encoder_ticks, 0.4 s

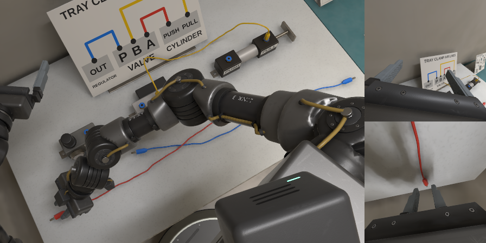R joints 51 0 -89 68 -33 -23 60, 484 161 47, 19 58 -79, -95 31 0, 31. L joints 42 4 -16 94 -59 -35 -134, 667 -16 397, 59 -76 -27, -79 -61 -1, 110. Torso joints 931. Camera 154 34 1119, 22 -25 -94, -75 -66 0
2629,2043,1031,2825,1670,1787,2736,31,2529,2095,1868,3112,1381,1652,526,110,931

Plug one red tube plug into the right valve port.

2610,1995,1014,2718,1703,1830,2689,31,2529,2095,1867,3113,1382,1652,526,110,931
